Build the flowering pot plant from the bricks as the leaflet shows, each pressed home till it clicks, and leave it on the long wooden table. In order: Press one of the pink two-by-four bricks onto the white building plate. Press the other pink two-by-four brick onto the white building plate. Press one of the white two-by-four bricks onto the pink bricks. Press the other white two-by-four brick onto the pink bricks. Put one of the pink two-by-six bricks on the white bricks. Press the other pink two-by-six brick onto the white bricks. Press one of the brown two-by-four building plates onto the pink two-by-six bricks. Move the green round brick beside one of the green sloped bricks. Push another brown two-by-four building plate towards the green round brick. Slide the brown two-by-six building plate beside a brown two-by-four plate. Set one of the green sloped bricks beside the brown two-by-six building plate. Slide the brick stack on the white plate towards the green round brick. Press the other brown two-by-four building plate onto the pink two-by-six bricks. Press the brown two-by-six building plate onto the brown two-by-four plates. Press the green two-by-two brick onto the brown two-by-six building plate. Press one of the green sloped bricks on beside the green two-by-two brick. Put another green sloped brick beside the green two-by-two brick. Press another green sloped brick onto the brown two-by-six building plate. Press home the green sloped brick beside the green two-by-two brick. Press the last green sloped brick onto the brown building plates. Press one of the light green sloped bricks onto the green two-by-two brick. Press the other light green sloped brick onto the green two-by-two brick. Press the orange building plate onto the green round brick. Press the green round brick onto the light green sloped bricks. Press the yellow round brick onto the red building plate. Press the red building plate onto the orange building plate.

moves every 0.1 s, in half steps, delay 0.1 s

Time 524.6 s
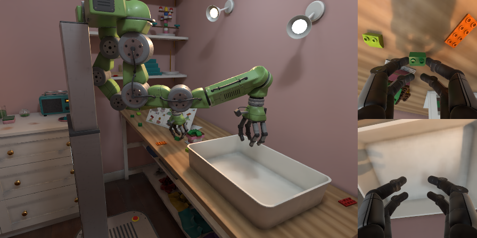C518 R576585456500600500466500594041t518472647i518529647m482528646r482472646e502543458 L504623557512598517419500558027t518521647i518478647m482488644r482514644e420569547

L509440510496452500500t500472486i500539479m500526484r500473484
L515440515497442503500t500471486i500540479m500522487r500478487
L524446521497436503500t500472487
L531456529497434501500
L539468536499434502500
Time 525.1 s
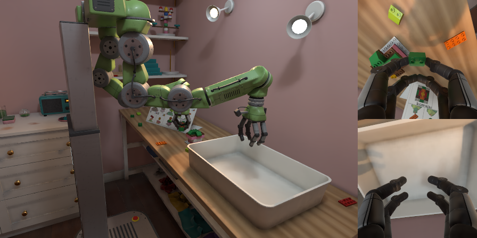C518 R576585456500600500466500594041t518472647i518529647m482528646r482472646e502543458 L509608561503599517401501512025t518519646i518479646m482496641r482506641e430564547

L542476540502436501500
L545486541502440501500
L545496541502446501500
L537510536503460499500
L525520524503476499500
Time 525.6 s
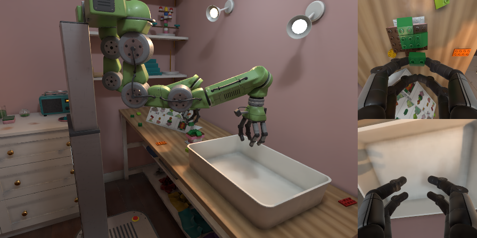C518 R577585456500600500466500594041t518472647i518529647m482528646r482472646e502543458 L521605572492598517409499458025t518519646i518479646m482496641r482506641e449559551

L510516513501490498500
L498506504501498498500
hold
hold
L498512499501500498500
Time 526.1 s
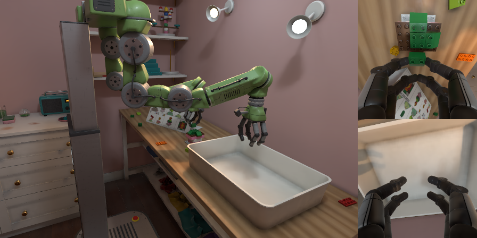C518 R576585456500600500466500594041t518472647i518529647m482528646r482472646e502543458 L523608574491598517413500451025t518519646i518479646m482496641r482506641e453559553

L498526499
L496528498499500497500
L498520499
L497512501
L497506501
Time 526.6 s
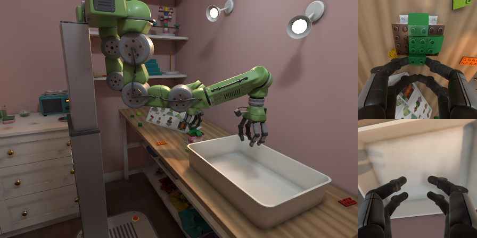C518 R577585456500600500466500594041t518472647i518529647m482528646r482472646e502543458 L523613573492598517413501451025t518519646i518479646m482496641r482506641e452562552

hold
hold
hold
L498500499499500502500
L496502498501500503500
L498502499
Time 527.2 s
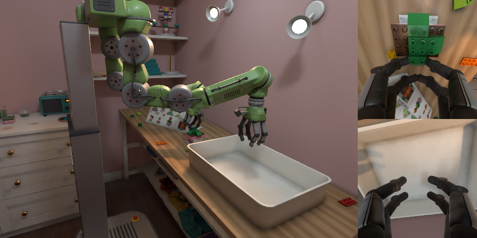C518 R576585456500600500466500594041t518472647i518529647m482528646r482472646e502543458 L523614573491598516413500451025t518519646i518479646m482496641r482506641e453563552

L497504501
L497504501
L496504500
L496506500
L497512501
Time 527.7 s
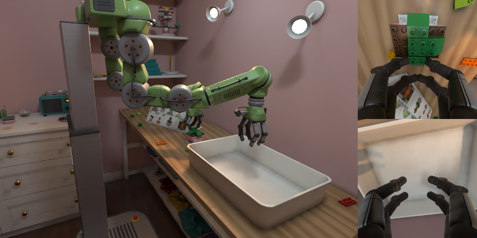C518 R576585456500600500466500594041t518472647i518529647m482528646r482472646e502543458 L523615573491598517413500451025t518519646i518478646m482496641r482506641e453563552

L496516500
L495518502
L495522502
L495526502
hold
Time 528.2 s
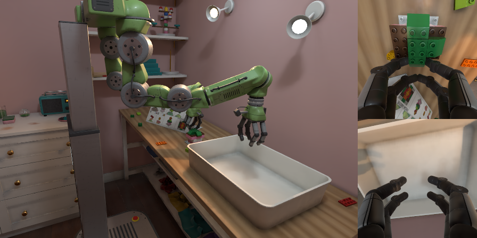C518 R576584456500600500466500594041t518472647i518529647m482528646r482472646e502543458 L523616573492598516413501451025t518519646i518478646m482496641r482506641e453563552

hold
L495520502
L495516502
L496510500
L496504500
